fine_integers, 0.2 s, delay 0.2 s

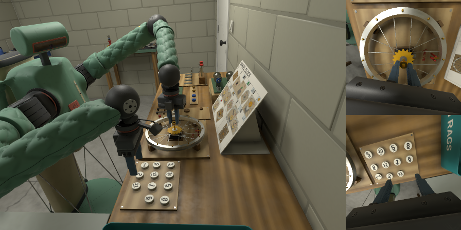R 582 -465 128, 0 0 -100, 1 -100 0, 62. L 666 -149 88, 0 0 -100, 98 -22 0, 20. Base. Camera 779 -947 559, -13 87 -48, 99 10 -8
58227,-46498,12800,31404,211,-21,6194,66584,-14890,8817,-24533,-19605,-96,1977,0,0,0

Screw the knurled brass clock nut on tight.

58214,-46465,12823,31404,211,-6,6194,66563,-14887,8580,-24566,-19587,-113,1384,7,-8,-2
